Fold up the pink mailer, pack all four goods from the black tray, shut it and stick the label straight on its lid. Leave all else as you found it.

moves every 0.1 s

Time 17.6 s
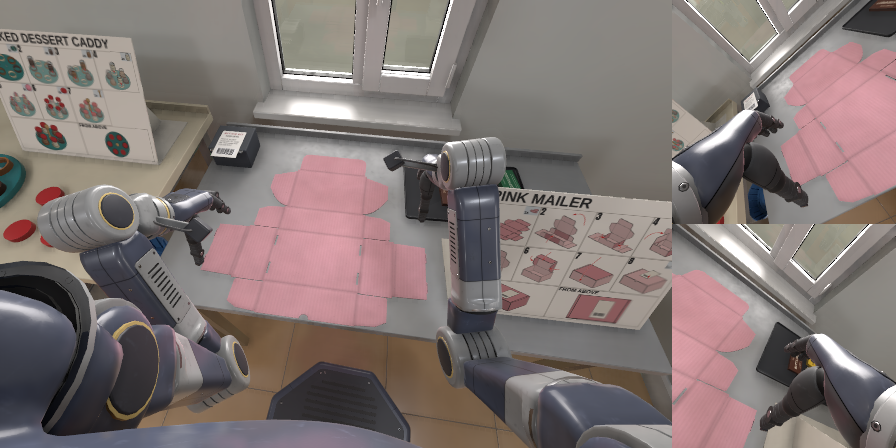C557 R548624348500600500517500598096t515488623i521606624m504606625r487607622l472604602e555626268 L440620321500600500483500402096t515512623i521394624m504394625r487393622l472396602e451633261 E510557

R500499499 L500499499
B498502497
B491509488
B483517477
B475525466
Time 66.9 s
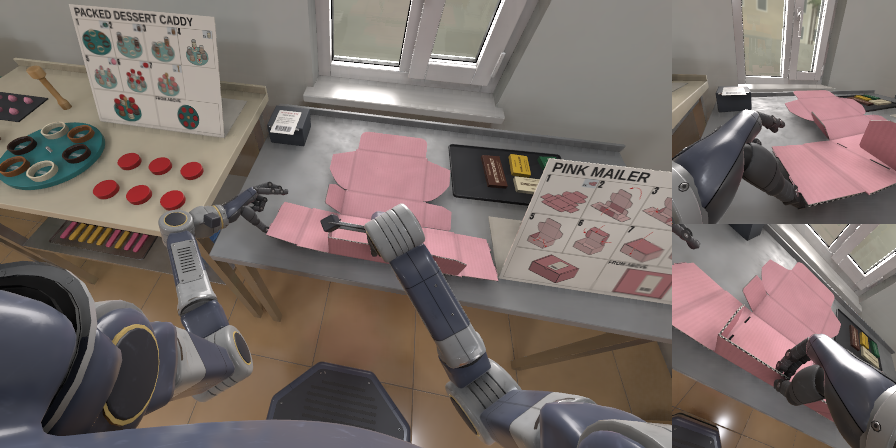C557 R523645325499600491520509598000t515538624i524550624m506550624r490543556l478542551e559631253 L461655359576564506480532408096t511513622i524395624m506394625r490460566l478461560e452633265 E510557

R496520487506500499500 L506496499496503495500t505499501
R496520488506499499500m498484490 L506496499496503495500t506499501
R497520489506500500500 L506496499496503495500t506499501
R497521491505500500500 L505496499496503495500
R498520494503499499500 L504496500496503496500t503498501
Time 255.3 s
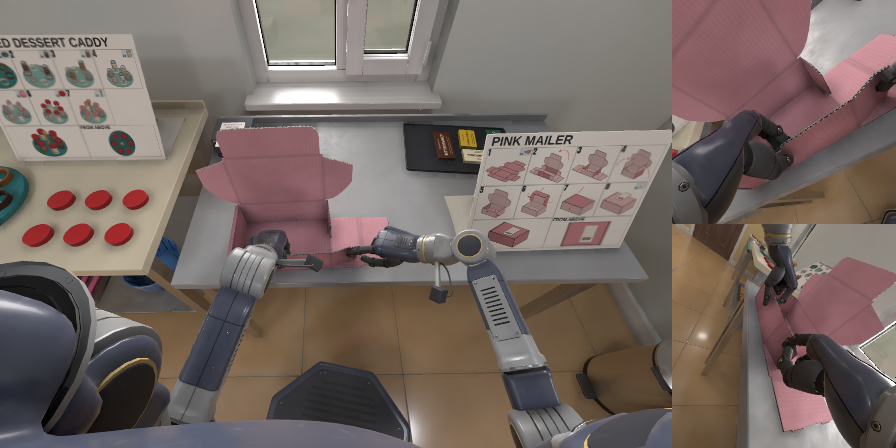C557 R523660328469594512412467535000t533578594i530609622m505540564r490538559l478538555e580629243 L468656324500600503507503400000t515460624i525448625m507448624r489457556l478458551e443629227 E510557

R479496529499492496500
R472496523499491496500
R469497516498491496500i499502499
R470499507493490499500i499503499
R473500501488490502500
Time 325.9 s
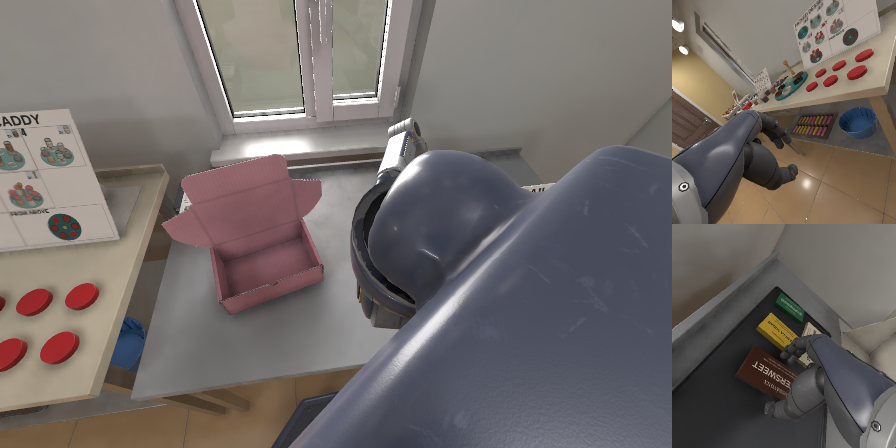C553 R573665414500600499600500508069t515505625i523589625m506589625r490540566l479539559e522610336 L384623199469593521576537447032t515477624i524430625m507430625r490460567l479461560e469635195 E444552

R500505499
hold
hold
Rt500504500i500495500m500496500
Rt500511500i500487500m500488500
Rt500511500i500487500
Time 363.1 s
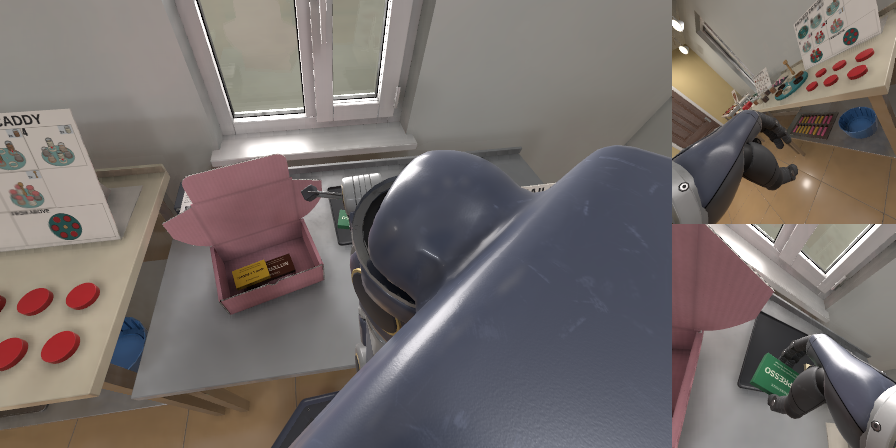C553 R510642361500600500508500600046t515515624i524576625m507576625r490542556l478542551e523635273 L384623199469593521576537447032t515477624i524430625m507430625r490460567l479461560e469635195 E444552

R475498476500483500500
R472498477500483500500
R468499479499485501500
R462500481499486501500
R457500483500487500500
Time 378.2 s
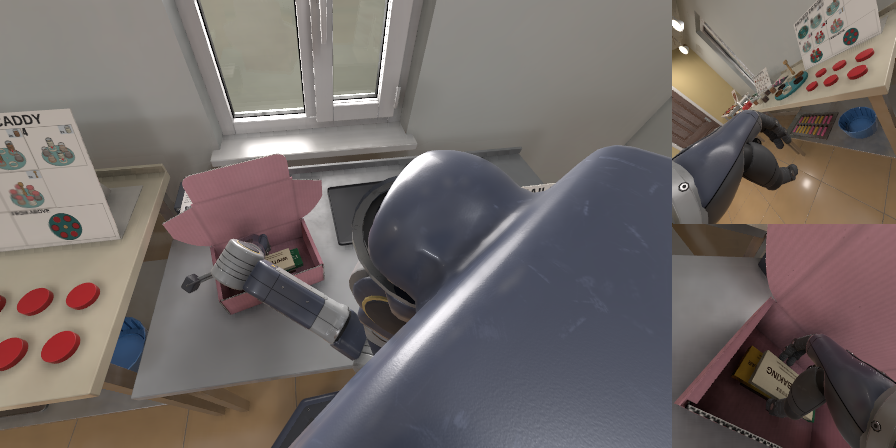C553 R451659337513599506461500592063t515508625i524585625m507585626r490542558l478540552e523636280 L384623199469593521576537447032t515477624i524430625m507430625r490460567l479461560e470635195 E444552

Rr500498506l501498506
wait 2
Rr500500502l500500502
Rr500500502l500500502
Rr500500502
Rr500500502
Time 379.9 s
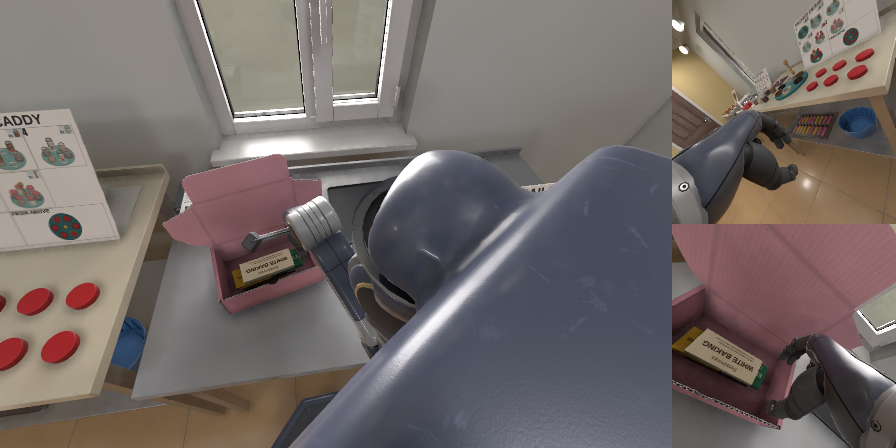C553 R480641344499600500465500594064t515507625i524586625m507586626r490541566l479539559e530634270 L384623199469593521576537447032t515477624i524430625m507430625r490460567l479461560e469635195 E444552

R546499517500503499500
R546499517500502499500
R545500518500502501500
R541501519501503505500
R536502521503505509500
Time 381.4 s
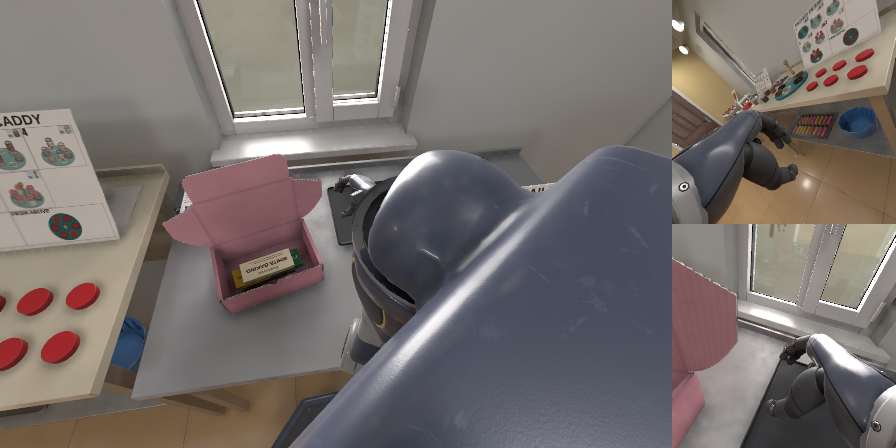C553 R502651386446583516483471594064t515507625i524586625m507586626r490541566l479539559e516635282 L384623199469593521576537447032t515477624i524430625m507430625r490460567l479461560e469635195 E444552

R464514529504497508500
R466513527503497508500
R480507516502498505500
R493501504
hold
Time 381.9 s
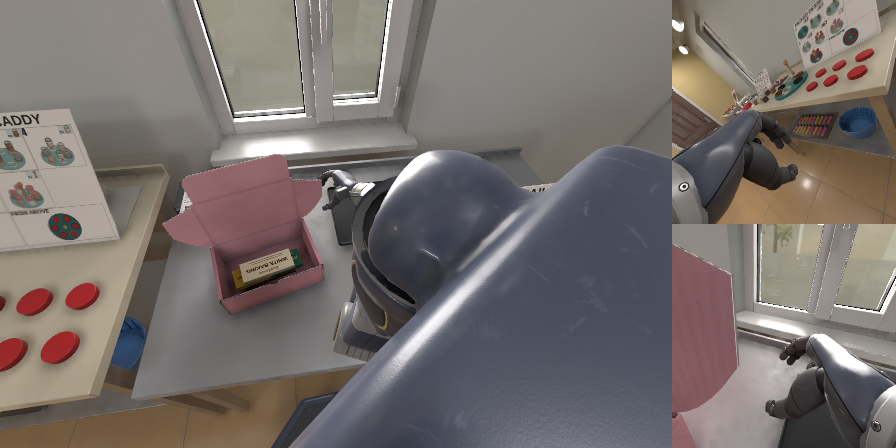C553 R491655396438577517483466592064t515507625i524586625m507586626r490541566l479539559e512635289 L384623199469593521576537447032t515477624i524430625m507430625r490460567l479461560e470635195 E444552

hold
R500500499
hold
R500504498
R500511496
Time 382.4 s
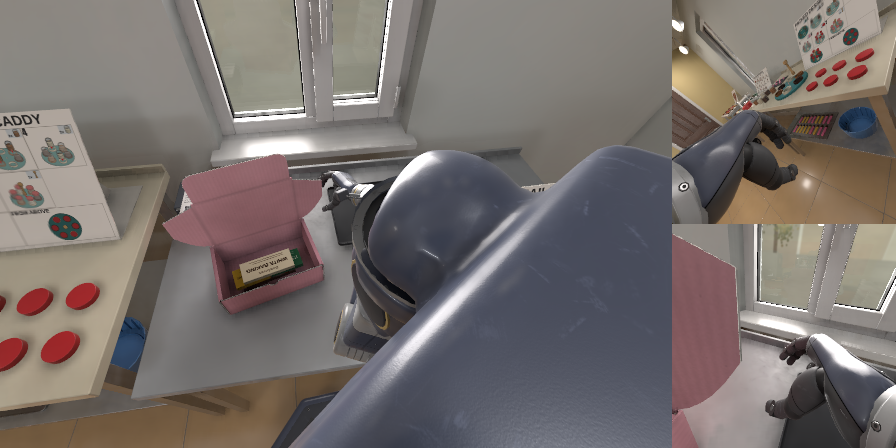C553 R491656395438577517483466592064t515507625i524586625m507586626r490541566l479539559e513635289 L384623199469593521576537447032t515477624i524430625m507430625r490460567l479461560e469635195 E444552

R500516494
R500518493
R503515495
R509507499
R516502502
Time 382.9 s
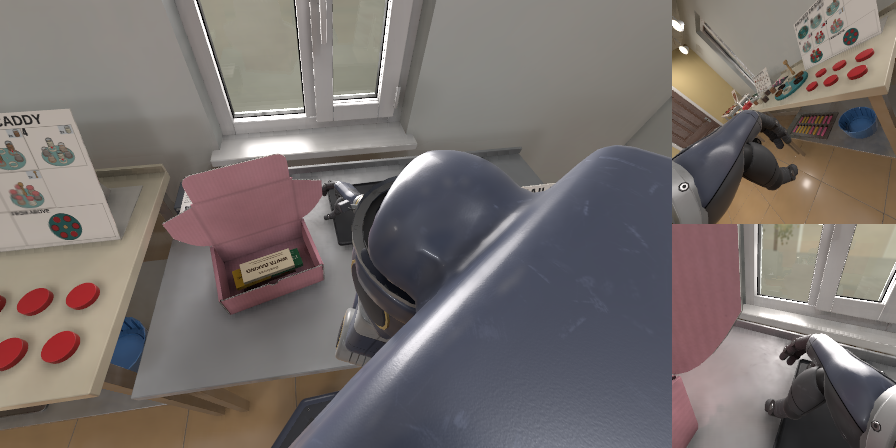C553 R493663394438577517483466592064t516508625i524586625m507586626r490541566l479539559e514635287 L384623199469593521576537447032t515477624i524430625m507430625r490460567l479461560e469635195 E444552

R522501504
R526501505
R527501506t497499499
R527500506
R526500506t496498499
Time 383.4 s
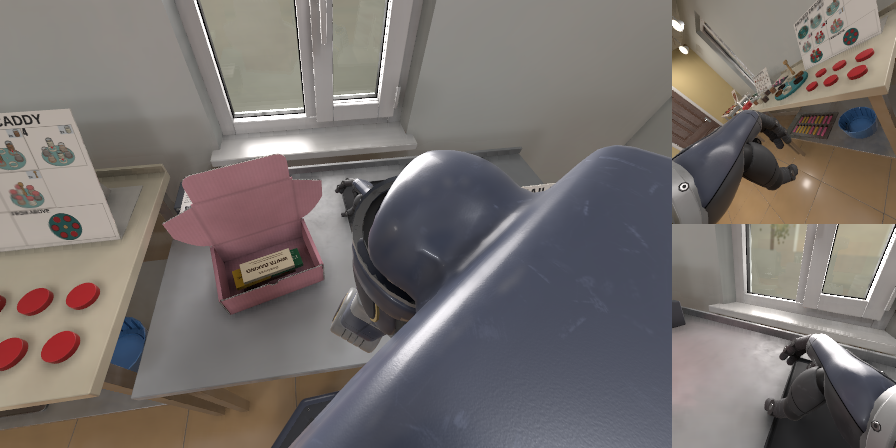C553 R507664397438577517483466592063t517508624i524586625m507586626r490541566l479539559e512634295 L384623199469593521576537447032t515477624i524430625m507430625r490460567l479461560e469635195 E444552

R526500506t496498500
R526500506t496498500
R527500505t495498500
R527500505
R526500506
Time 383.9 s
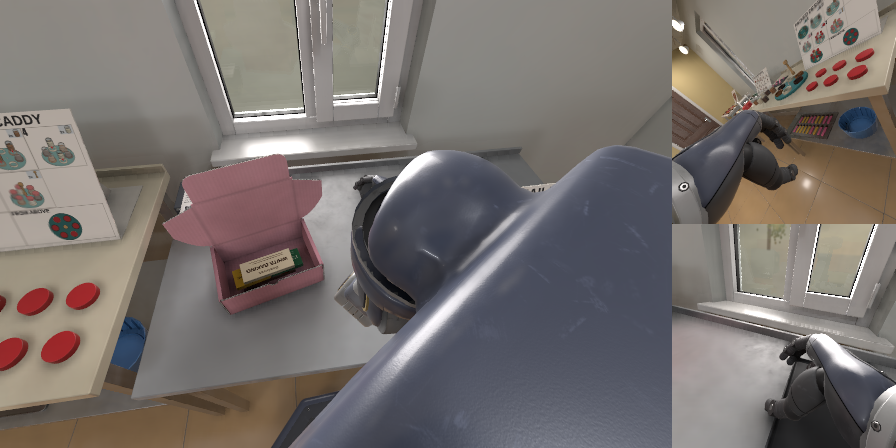C553 R521663401438577517483466592064t516508624i524586625m507586626r490541566l479539559e515631306 L384623199469593521576537447032t515477624i524430625m507430625r490460567l479461560e469635195 E444552

R526501506t495498500
R526501506
R526501506t494497500
R513494501
R488481493
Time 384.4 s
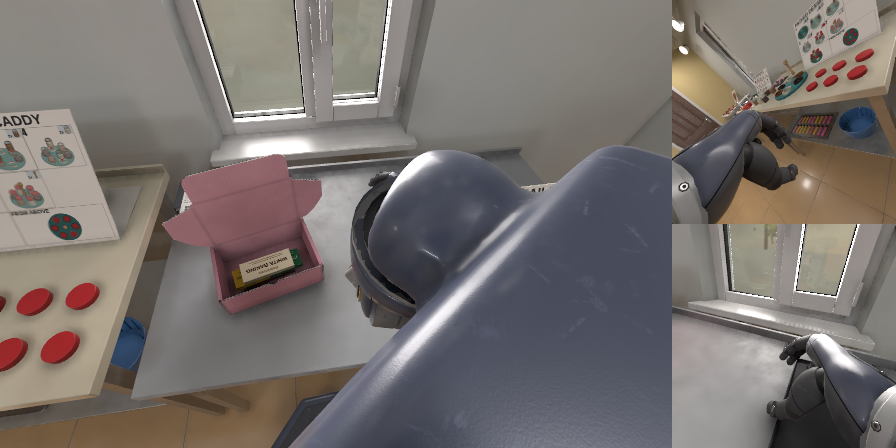C553 R531662402438577517483466593065t511506624i524586625m507586626r490541566l479539559e520627314 L384623199469593521576537447032t515477624i524430625m507430625r490460567l479461560e469635195 E444552

R474471484501500498500t501509500i500491500m500491500
R476467476501501496500t504510500i500488500m500488500
R485470468500501493500t504510500i500488500m500487500
R495477460500501488500t502510500i500495500m500494500
R501482455500501484500t501509500i500495500m500495500
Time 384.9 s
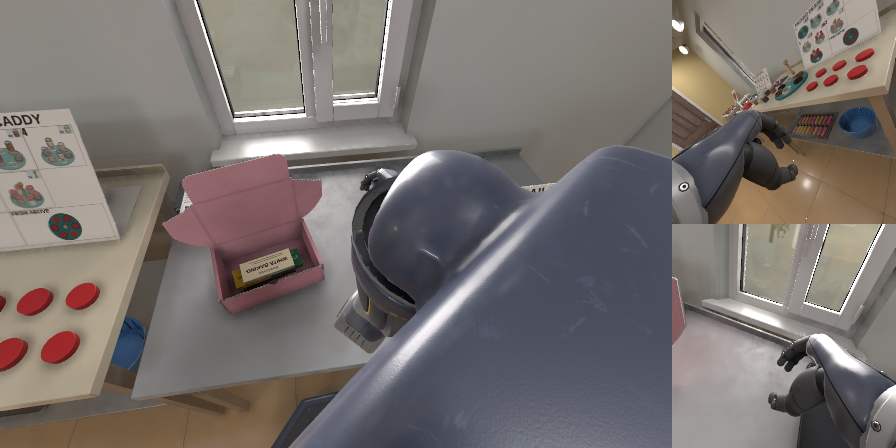C553 R523647386452586519480469593039t515519625i524573625m507573626r490541566l479539559e514634295 L384623199469593521576537447032t515477624i524430625m507430625r490460567l479461560e469635195 E444552

R503483453500500483500t501503500m500496499
R502484453500500483500t500501500m500498500
R502485453500501482500t500503499i499498499m500498499
R502488464500501486500t500511498i499495499m500495499r500500498l500500498
R501494483t500501500i500501500m500501500r500500501l500500501
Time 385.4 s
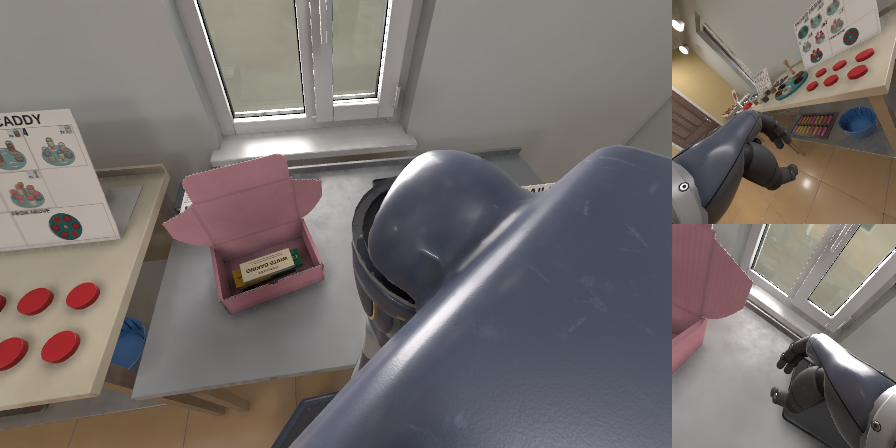C553 R525640364480596520473475593024t515528623i523567625m507567625r490541565l478539558e519635270 L384623199469593521576537447032t515477624i524430625m507430625r490460567l479461560e469635196 E444552

R501499497499499499500t500498501i500502501l500500501
hold
Rm500501500
hold
R499500499 B500500499
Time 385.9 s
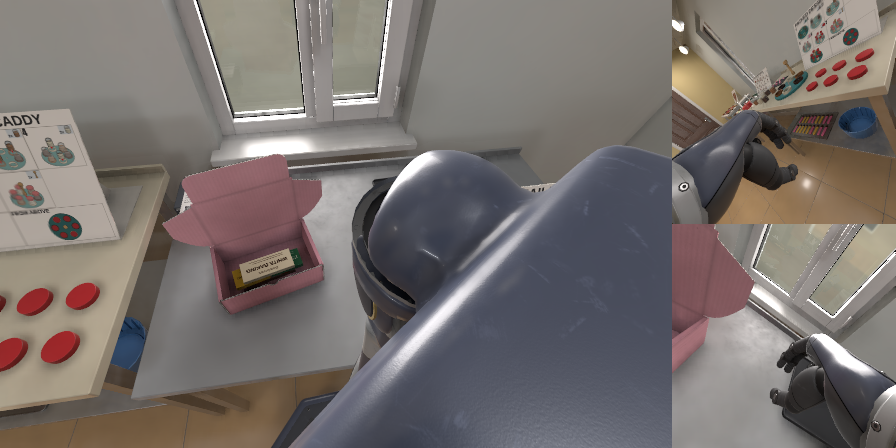C553 R525640364480596519472476593032t515524625i523570626m507570625r490541566l478539560e519635270 L384623199469593521576537447032t515477624i524430625m507430625r490460567l479461560e469635195 E444552

R497500500 B500500497
R495500500500499500500 B500500495
R494500501 B499500494
R493500501500498500500 B499500493
R492499500 B500500491
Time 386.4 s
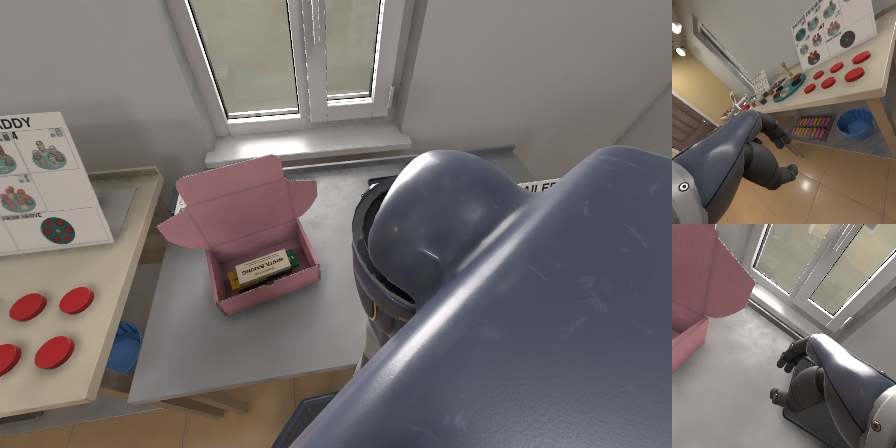C553 R522640364480596518470476592032t515524625i523570626m507570625r490541566l478539560e519635269 L384623199469593521576537447032t515477624i524430625m507430625r490460567l479461560e469635195 E444552

R490499501500498500500 B500500489
R488500501500497500500 B499500488
R487500501500497501500 B499500487
R487500501500497501500 B499500486
R485500501500497500500 B499500485
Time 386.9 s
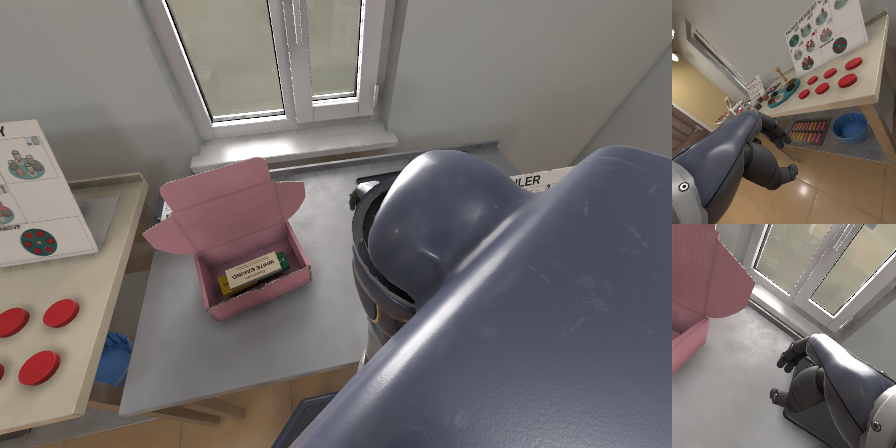C553 R514640365478596517465476591032t515524625i523570626m507570625r490541566l478539560e520635269 L384623199469593521576537447032t515477624i524430625m507430625r490460567l479461560e469635195 E444552

R483499501501497500500 B499500483
R482499500501497500500 B499500482
R482500500500496500500 B499499481
R481499500500496500500 B499499480
R480499501500496500500 B498500480
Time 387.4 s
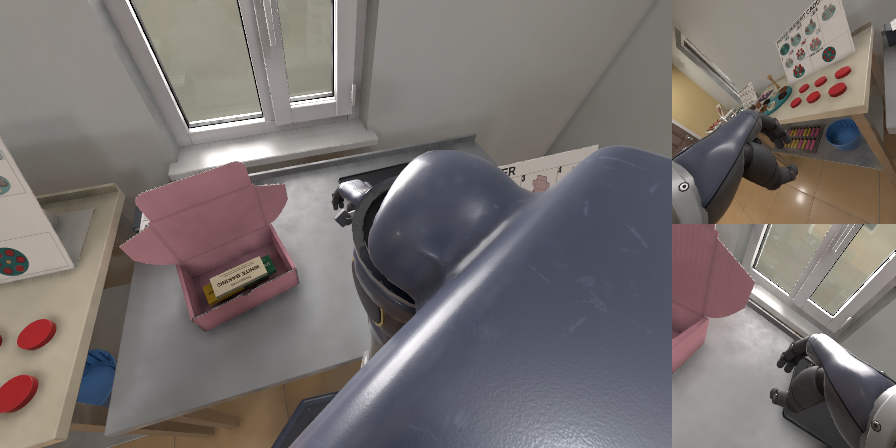C553 R503640365478596516459476588032t515524625i523570626m507570625r490541566l478539560e521635269 L384623199469593521576537447032t515477624i524430625m507430625r490460567l479461560e470635195 E444552

R479500500500496500500 B498500479
R478499498500495501500 B499500478
R478499498500495501500 B499500477
R476500499500496500500 B498500477
R477500499500496500500 B498500477
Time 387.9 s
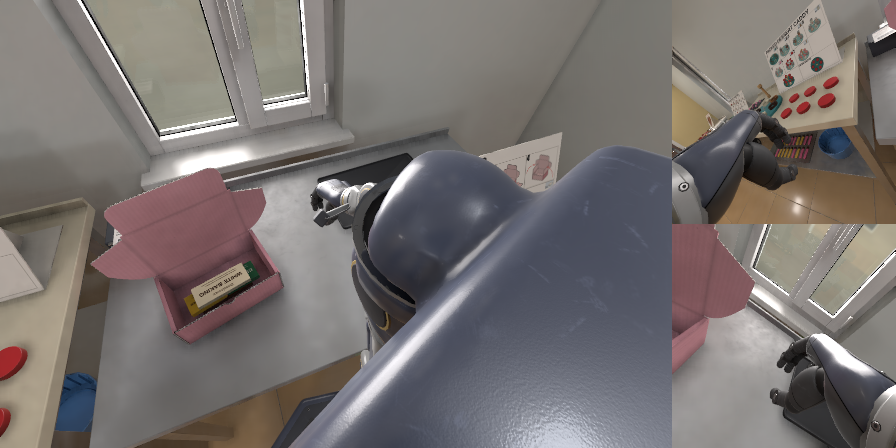C553 R490640365476596513452476584032t515524625i523570626m507570625r490541566l478539560e522635270 L384623199469593521576537447032t515477624i524430625m507430625r490460567l479461560e470635195 E444552

R477499497500495500500 B499500477
R477499496500495500500 B499500476
R476500497500495500500 B498500476
R476500496501495501500 B498500476
R478499495501495501500 B499500476
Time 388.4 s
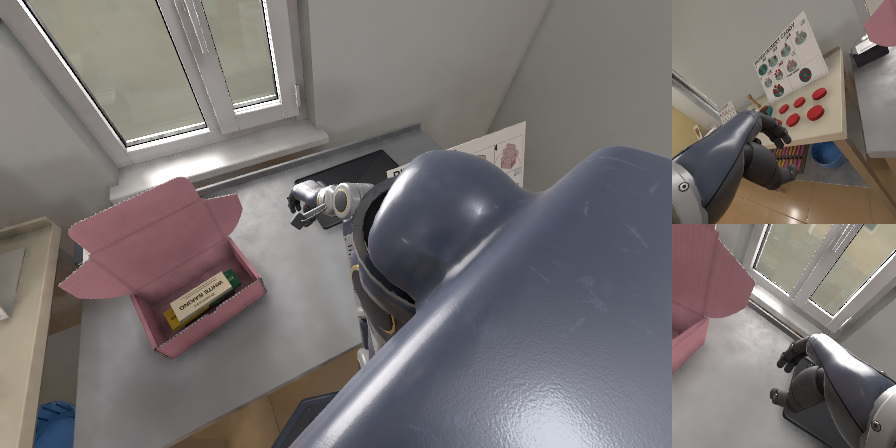C553 R477640363475596512444476579032t515524625i523570626m507570625r490541566l478539560e522635273 L384623199469593521576537447032t515477624i524430625m507430625r490460567l479461560e470635195 E444552

R478499495500495500500 B499499476
R477499496500496500500 B498499477
R477500495500496500500 B498500477
R479499494500495500500 B499500478
R480499493500495501500 B499500478
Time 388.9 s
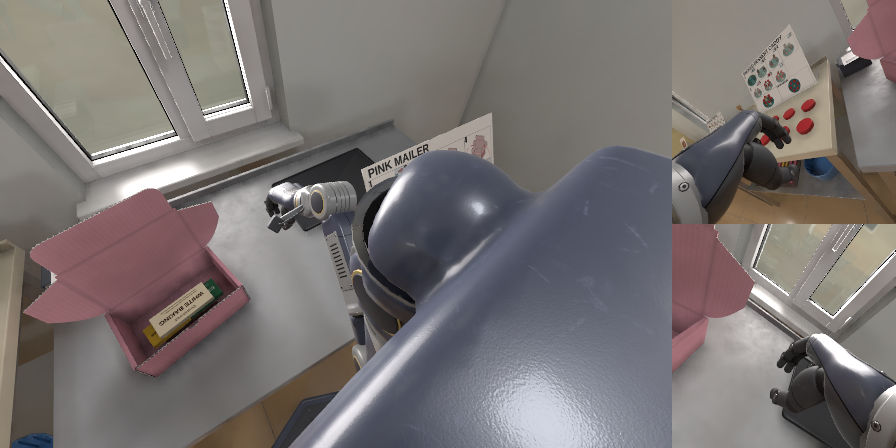C553 R464640360474596509437476574032t515524625i523570626m507570625r490541566l478539560e521635276 L384623199469593521576537447032t515477624i524430625m507430625r490460567l479461560e470635195 E444552

R480500493500496501500 B498500479
R481499494500496500500 B498500480
R482499494500496500500 B499500480
R483500493500497500500 B499500481
R484500494500497500500 B499500483
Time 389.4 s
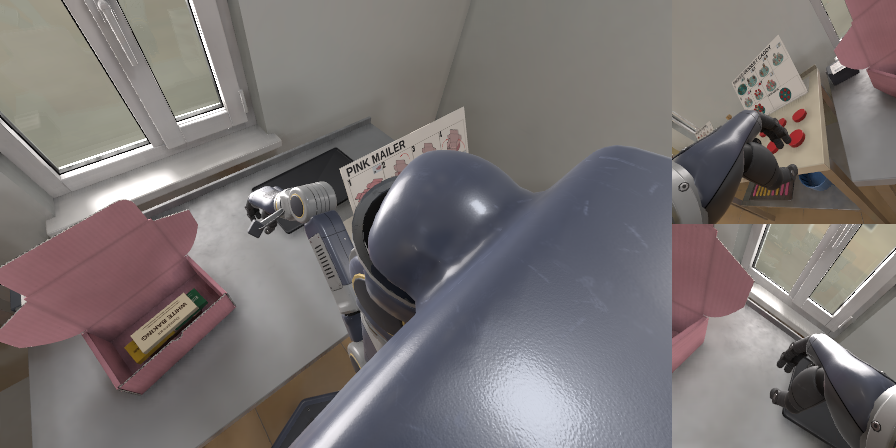C553 R453640356474596507432476569032t515524625i523570626m507570625r490541566l478539560e520636279 L384623199469593521576537447032t515477624i524430625m507430625r490460567l479461560e470635195 E444552

R484499494500496501500 B499500484
R486499494500497501500 B499500484
R488499494500497500500 B499500486
R489499495 B499500487
R490499495500498500500 B499500488
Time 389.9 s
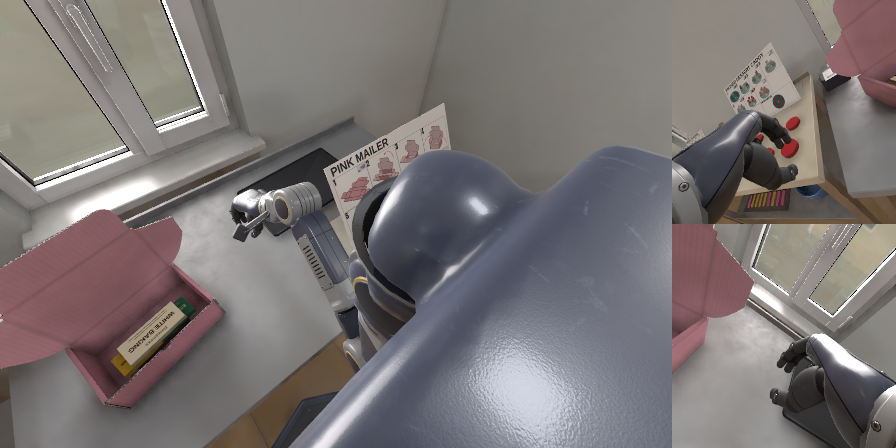C553 R446640354473596505428476565032t515524625i523570626m507570625r490541566l478539560e518636281 L384623199469593521576537447032t515477624i524430625m507430625r490460567l479461560e470635195 E444552

R491499496500498500500 B500500490
R493500496500498500500 B500500492
R494500496 B499499493
R495499497501499501500 B499499494
R498499498 B500500496
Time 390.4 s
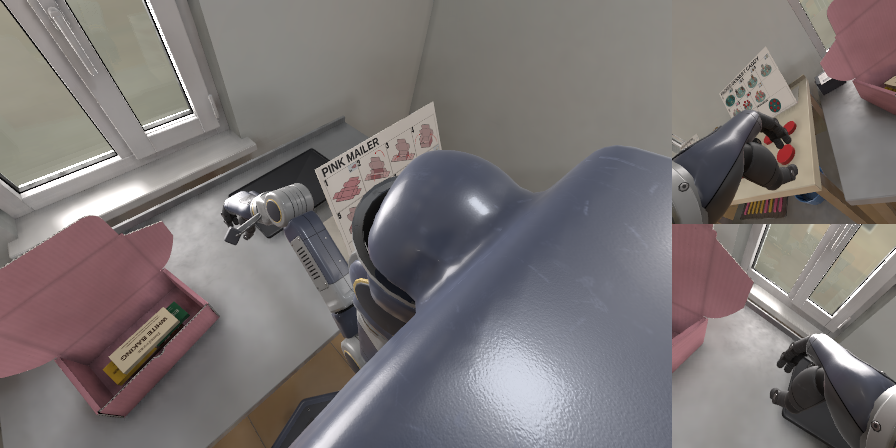C553 R442640352472596505426475563032t515524625i523570626m507570625r490541566l478539560e518636282 L384623199469593521576537447032t515477624i524430625m507430625r490460567l479461560e470635195 E444552

R499500499500499500500 B500501497
R499500499
hold
hold
hold
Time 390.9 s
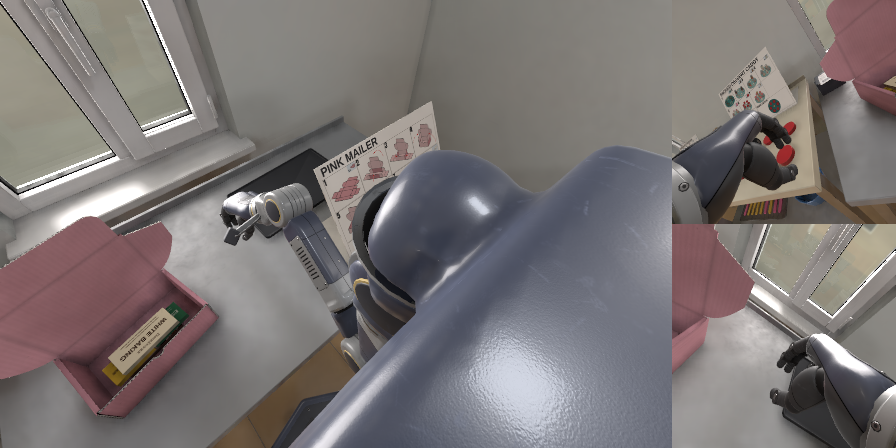C553 R441640352473596505426476562032t515524625i523570626m507570625r490541566l478539560e518636282 L384623199469593521576537447032t515477624i524430625m507430625r490460567l479461560e470635195 E444552

E505500
E524501
E555502
E588503
E616504
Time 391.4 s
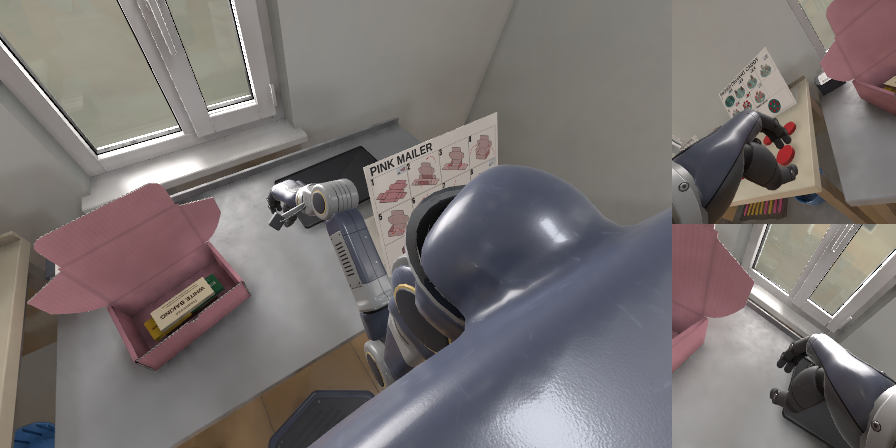C553 R475640363475596512444476579032t515524625i523570626m507570625r490541566l478539560e531635276 L380623230476593528560537429032t515477624i524430625m507430625r490460567l479461560e462635205 E459553

E631504
E633505
E621504
E596503
E560502
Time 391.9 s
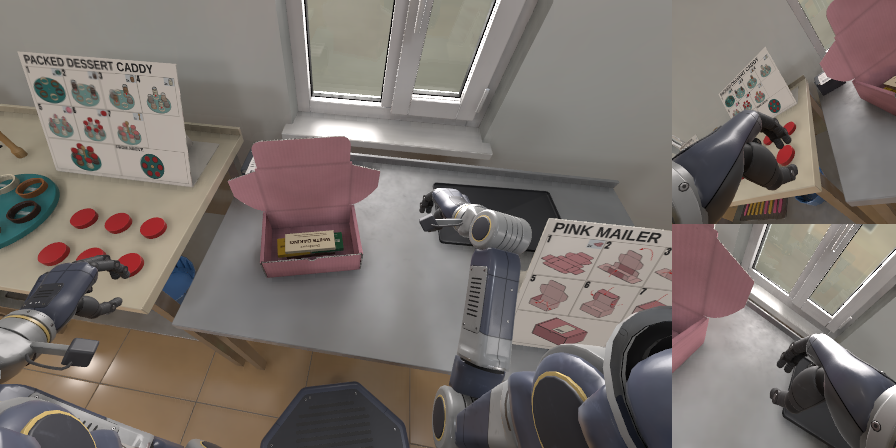C554 R561639352487596525504476597032t515524625i523570626m507570625r490541566l478539560e552635249 L405622304498593537505537407032t515477624i524430625m507430625r490460567l479461560e454635234 E496554

hold
hold
hold
hold
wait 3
Rt509505500i501508500m500503501
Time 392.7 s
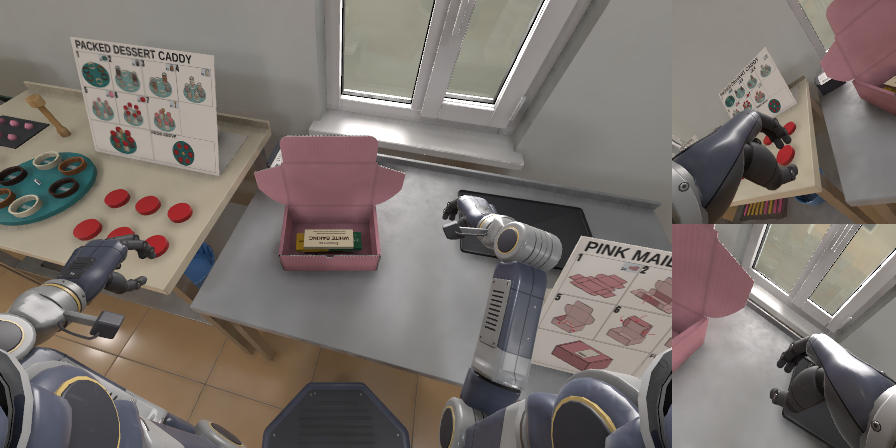C555 R568639348489596525510476596032t515524625i523570626m507570625r490541566l478539560e553635246 L409622310500593537499537407032t515477624i524430625m507430625r490460567l479461560e455635237 E500554

Rt535520495i502527499m500516505r500498510l500500502
Rt549540481i503551488m499545501r497518543l498504524
Rt541555464i502557476m498565487r493568550l490534544
Rt508560456i501543474m498557478r493600520l485572529
Rt490544466i500521484l484574502
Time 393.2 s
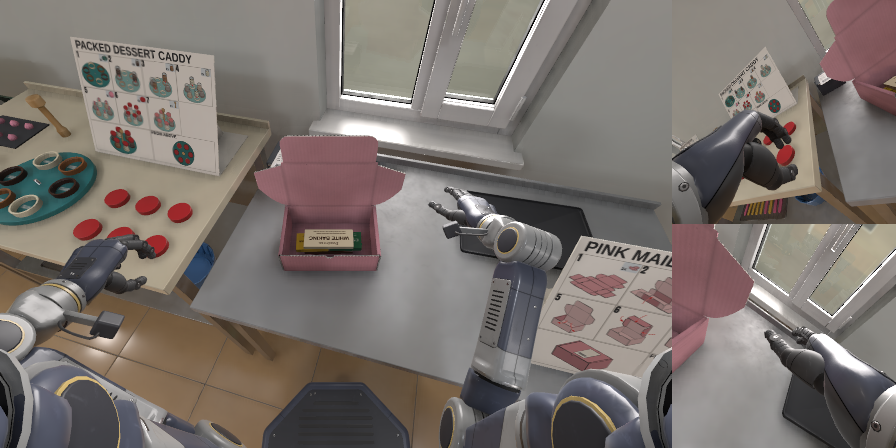C555 R568639348489596525510476596035t568590584i526638602m505642613r483622616l467591604e553635246 L409622310500593537499537407032t515477624i524430625m507430625r490460567l479461560e455635237 E500554

Rt491519485i500506494m499512490l488544486
Rt493504499i500498502m500502498r500509492l497517488
Rt496494509i502492508m500463518r501486509l499501499
Rt490487514i502480516m500410506r504433515l504467515
Rt482482515i502477516m501400461r507402481l513427501
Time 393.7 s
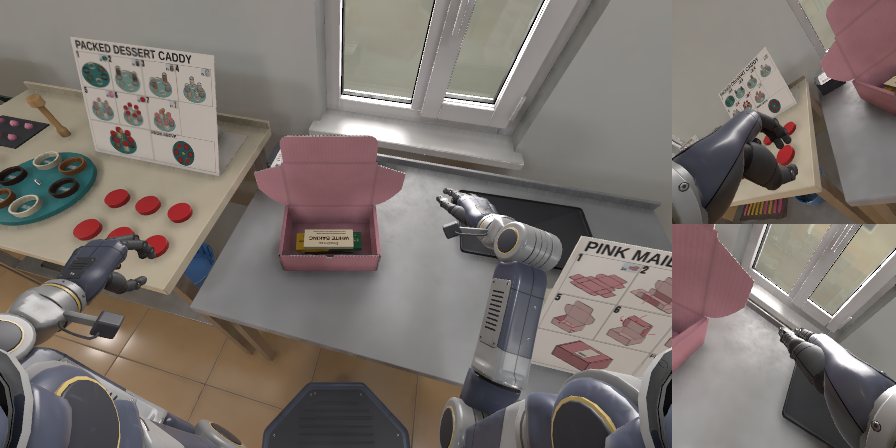C555 R568639348489596525510476596000t552593588i528627612m504578624r485593621l465598602e553635246 L409622310500593537499537407032t515477624i524430625m507430625r490460567l479461560e455635237 E500554

Rt478485509m501436441r506421447l516425468
Rt484490504i501492504m501482457r503468443l507456452
Rt493495501i500493504
Rt498497502m500500493l503501490
Rt500498501m500501495r500500497l501501496 L501500499
